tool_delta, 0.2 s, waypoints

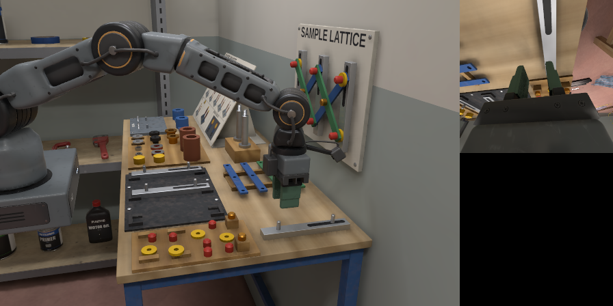R 115 368 739, -1 100 0, 23 1 -97, 33. Base. Camera 440, 0 34 94, 100 0 0

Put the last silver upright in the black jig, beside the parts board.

R525521506500501500500 B500500500
